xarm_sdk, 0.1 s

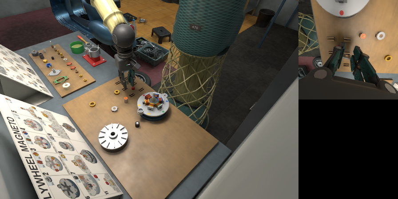R 605 -169 89, 1 0 -100, 84 -54 0, 25. Base. Camera 1115 207 655, -60 -30 -74, -48 88 3
arm.set_servo_cartesian([604.6, -168.8, 88.5, 179.7, -0.3, 57.0])
arm.set_gripper_position(190)
base.move(0.0, 0.0, 0.0)

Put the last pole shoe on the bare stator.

arm.set_servo_cartesian([621.9, -145.2, 102.3, 180.0, 0.1, 34.0])
arm.set_gripper_position(0)
